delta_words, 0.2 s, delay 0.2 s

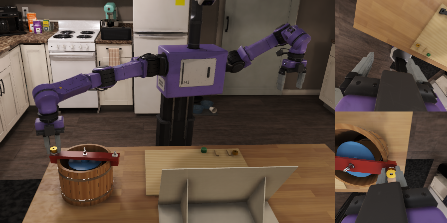R -405 633 1026, 2 100 -2, -96 2 -27, 25. L 563 476 1355, 0 100 0, -94 0 -34, 94. Base. Camera 1695, 1 41 91, 100 -3 0

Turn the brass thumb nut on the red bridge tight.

R right 1 down 2 tipaway 1 cw 53 close 4 L left 1 B500500500
